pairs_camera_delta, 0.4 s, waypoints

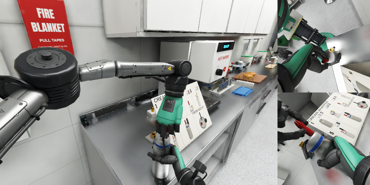R 62 231 538, -89 -12 43, 45 -37 81, 36, tips 16 14 124, 21 68 124, 4 61 124, -12 65 120, -28 81 109. L 103 133 479, 23 73 64, 49 -66 57, 19, tips 15 -30 124, 24 -64 125, 7 -63 125, -10 -40 66, -22 -39 60. Base. Camera 535, -1 -92 -39

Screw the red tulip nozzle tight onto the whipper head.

R: position x=+0 y=+0 z=+0 rotation rx=-0.1 ry=+0.1 rz=-0.1 grip=-15 thumb thumb_x=-1 thumb_y=+13 thumb_z=-1 index index_x=-1 index_y=-8 index_z=-1 middle middle_x=+0 middle_y=+0 middle_z=+0 ring ring_x=+0 ring_y=-2 ring_z=-1 little little_x=+1 little_y=-3 little_z=+0 | L: position x=-1 y=+0 z=+0 rotation rx=+0.8 ry=+25.5 rz=+10.6 grip=-11 thumb thumb_x=+1 thumb_y=-12 thumb_z=-4 index index_x=-1 index_y=+5 index_z=-1 middle middle_x=-1 middle_y=+7 middle_z=-3 ring ring_x=+0 ring_y=+0 ring_z=-2 little little_x=+1 little_y=+0 little_z=-1 | base forward=+0 left=+0 turn_left=+0.0
